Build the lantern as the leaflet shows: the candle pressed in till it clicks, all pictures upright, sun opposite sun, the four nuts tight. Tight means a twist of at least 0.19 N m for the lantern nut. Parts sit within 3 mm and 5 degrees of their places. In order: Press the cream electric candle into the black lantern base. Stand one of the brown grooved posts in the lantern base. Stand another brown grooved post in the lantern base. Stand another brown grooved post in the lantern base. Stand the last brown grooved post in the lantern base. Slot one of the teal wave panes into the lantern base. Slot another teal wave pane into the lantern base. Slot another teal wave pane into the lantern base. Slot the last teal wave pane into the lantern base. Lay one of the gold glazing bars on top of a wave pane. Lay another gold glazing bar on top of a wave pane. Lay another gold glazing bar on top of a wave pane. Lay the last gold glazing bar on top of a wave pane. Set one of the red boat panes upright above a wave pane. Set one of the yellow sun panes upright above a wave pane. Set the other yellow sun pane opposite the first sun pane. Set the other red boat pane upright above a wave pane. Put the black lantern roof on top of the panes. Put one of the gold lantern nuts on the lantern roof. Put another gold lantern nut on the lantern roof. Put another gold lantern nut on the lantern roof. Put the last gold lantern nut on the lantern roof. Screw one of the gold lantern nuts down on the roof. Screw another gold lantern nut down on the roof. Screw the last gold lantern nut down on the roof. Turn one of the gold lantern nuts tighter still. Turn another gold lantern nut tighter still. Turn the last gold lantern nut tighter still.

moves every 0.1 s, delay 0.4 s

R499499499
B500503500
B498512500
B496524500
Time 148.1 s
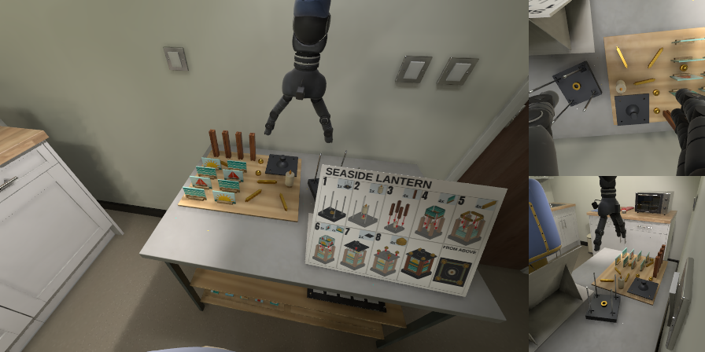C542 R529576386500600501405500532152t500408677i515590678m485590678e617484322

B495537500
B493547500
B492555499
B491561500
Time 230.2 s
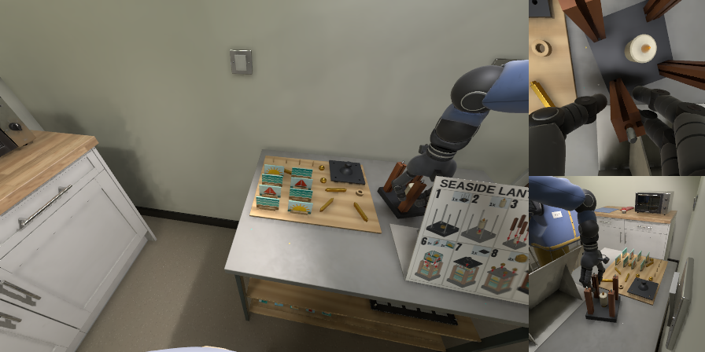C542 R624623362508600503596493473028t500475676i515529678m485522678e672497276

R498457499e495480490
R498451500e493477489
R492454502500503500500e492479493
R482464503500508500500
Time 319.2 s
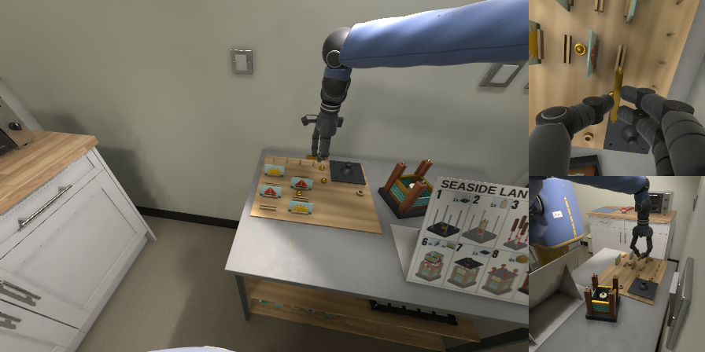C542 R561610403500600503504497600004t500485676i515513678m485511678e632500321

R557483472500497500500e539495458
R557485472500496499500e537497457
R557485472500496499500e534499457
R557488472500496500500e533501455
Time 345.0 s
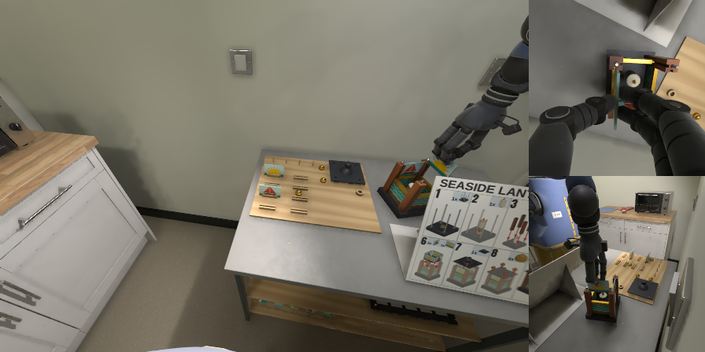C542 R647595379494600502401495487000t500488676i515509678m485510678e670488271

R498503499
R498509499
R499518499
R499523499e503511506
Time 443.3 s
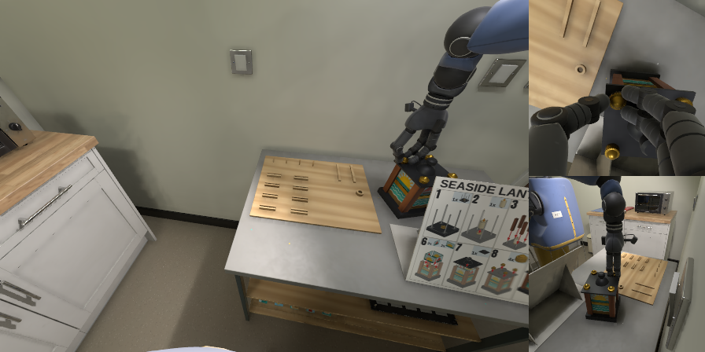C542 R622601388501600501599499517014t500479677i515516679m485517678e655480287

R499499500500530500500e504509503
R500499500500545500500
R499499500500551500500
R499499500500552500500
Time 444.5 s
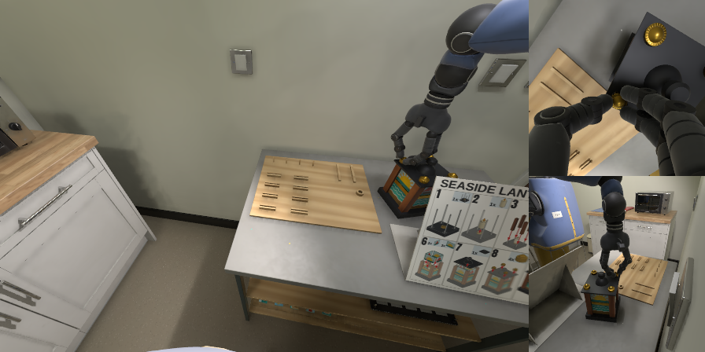C542 R622600388500600501535501406009t500483676i515514678m485515677e662491288

R498500499499551500500
R498501499500551500500e505514503
R498501498500551500500
R498500498500550500500
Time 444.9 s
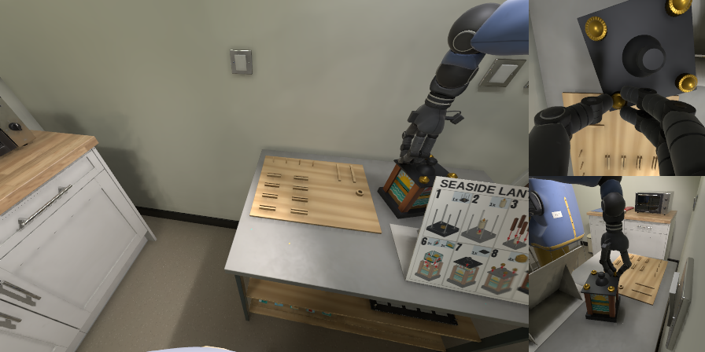C542 R623600388500600501454501411009t500483676i515514678m485515677e664496288

R498500499500548500500e503511503
R497500499500547500500e498498502
R497500499500547500500e496494501
R497500499500548500500
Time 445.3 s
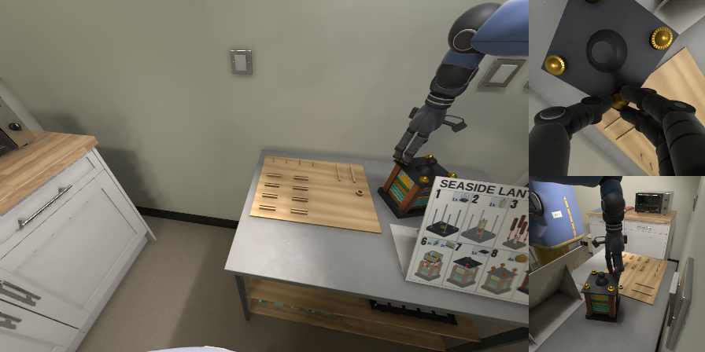C542 R623601388500600501410500457009t500483676i515514677m485515677e666501288

R498500499500548500500e503509502
R498501499500547500500e502507502
R497500499500546500500e498496501
R497500499500547500500e498497501
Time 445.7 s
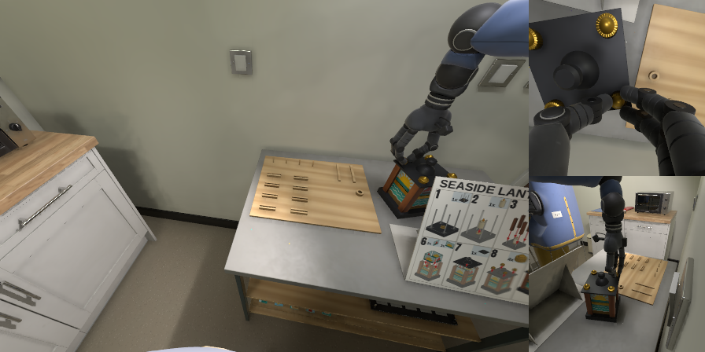C542 R623600387500600501403500523009t500482676i515513677m485515677e666500288

R497500500501548500500
R498501500501548500500t500505498e503511502
R498500500500547500500e500502501
R497500500500545500500e496495502
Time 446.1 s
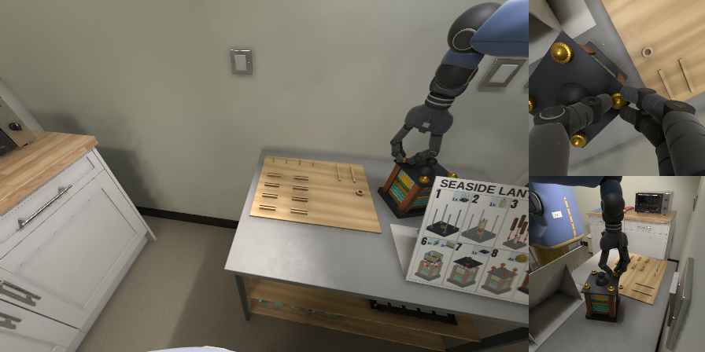C542 R622601387501600501446500584009t500482676i515513677m485515677e665499288

R498500500500531500500t500504499
hold
R499500500500503500500
hold
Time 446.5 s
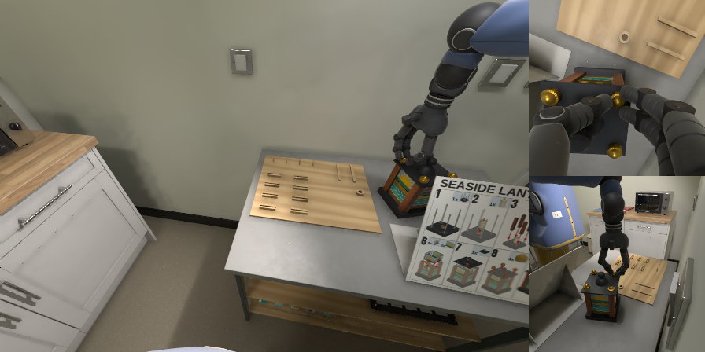C542 R622601387501600501503499600009t500483676i515513677m485515677e665499289

hold
Re499496499
R498499500501496500500t500502500m500499500e496490499
R499499500501481500500t500499500i500501500m500501500e492482498
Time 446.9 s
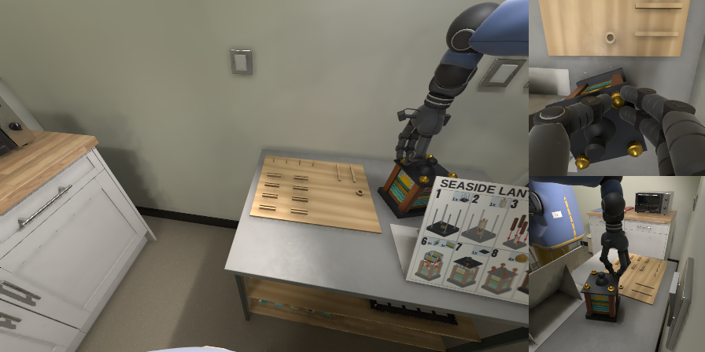C542 R622600387501600500523500597009t500483676i515513677m485515677e665499289

R499499500500465500500t500498500i500502500m500502500
R499499499500455500500t500497500i500503500m500504500e495490499
R500499499500451500500t500496500i500504500m500505500
R500498500500449500500t500496499i500507500m500506500e495490499
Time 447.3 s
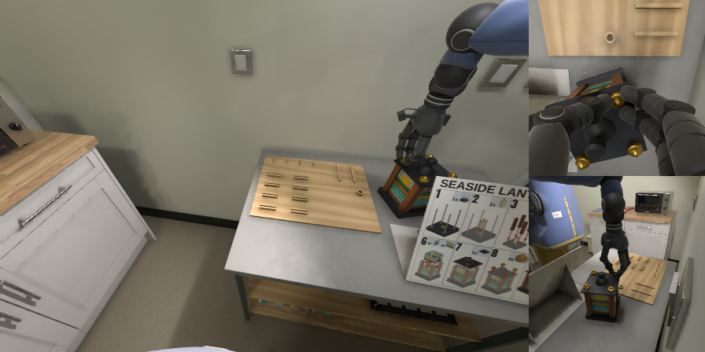C542 R622600387501600501518499598009t500482677i515514677m485514677e663494288

R499499499500449500500t500497500m500504501
R498498500500449500500t500499500e494490500
R499498499500452500500m500501501e497496501
R499498500500454500500
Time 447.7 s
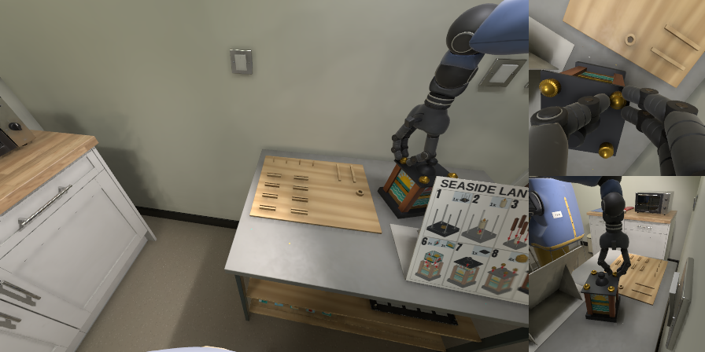C542 R622600387501600501455500589018t500478677i515517678m485519677e661490287

R499499500500455500500
R499499500500453500500e493491501
R498498500501451500500
R498498500501450500500e492489501
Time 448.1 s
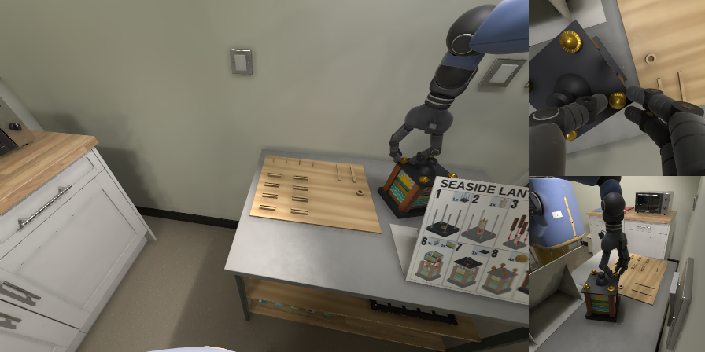C542 R623600387500600501407500538024t500476676i515522678m485522678e659486287

R499498500500449500500
R499498501500449500500
R498499500500450500500e489488502
R498499499501450500500
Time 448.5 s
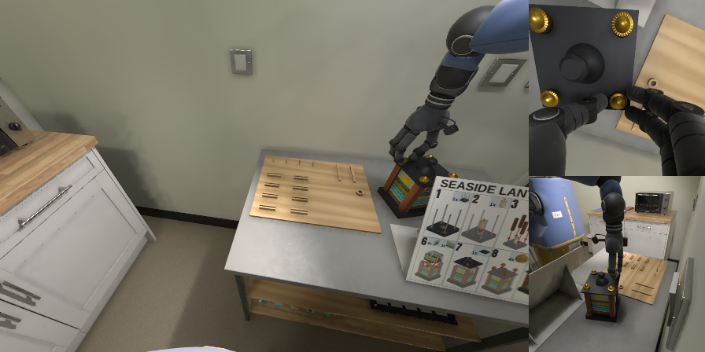C542 R622601387500600501405500470024t500476676i515522678m485522678e656482287

R498497500501449500500
R498498499500449500500e487487503
R498498500500448500500
R498498500500447500500
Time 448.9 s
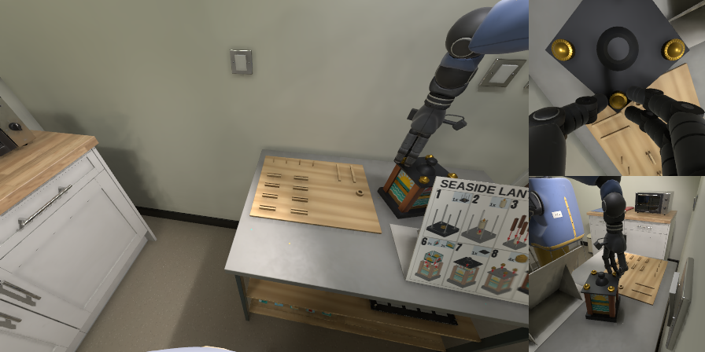C542 R622601388500600501458501409024t500476676i515522678m485522678e651476287

R499498499500448500500e484486502
R499498499501450500500
R499499498501451500500i500502501e492493502
R499499498500451500500e499500502
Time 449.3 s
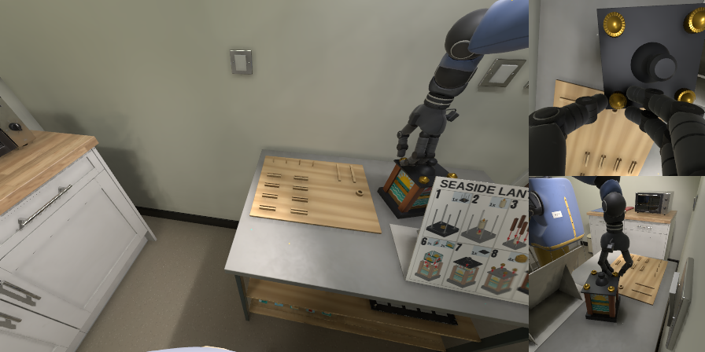C542 R622601388500600500532500405024t500476676i515522678m485522678e646470288

R498499498500451500500e501503502
R498499499500451500500e501504502
R499500498500451500500m500503500e502503502
R499500498500462500500m500503500
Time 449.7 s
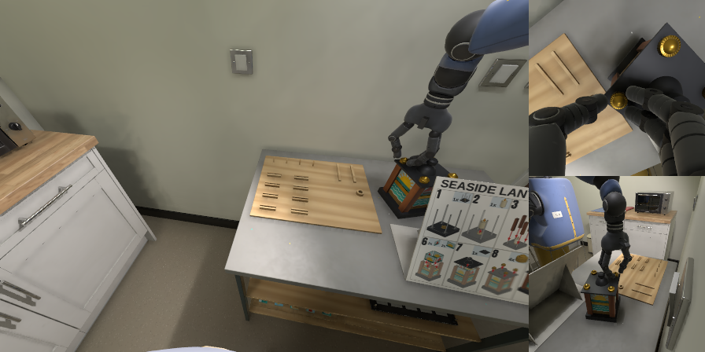C542 R622601388500600500582500442024t500476676i515522678m485522678e641465288

R498499499500481500500m500501500e502503502
hold
hold
hold
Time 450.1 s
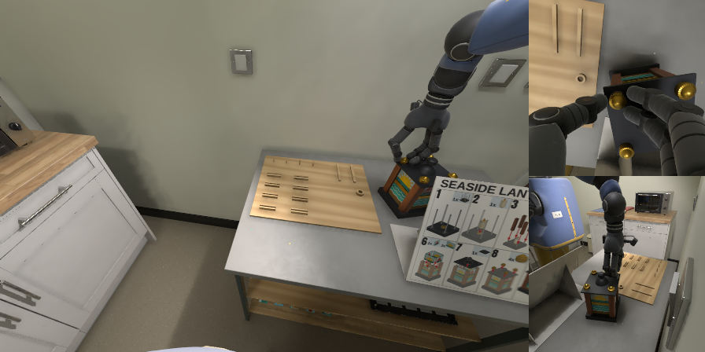C542 R622601387501600500599499513024t500476676i515523678m485522678e641465288

Rt500505500i500495500m500495500
hold
Ri500495500m500495500
Rt500499500i500495500m500495500
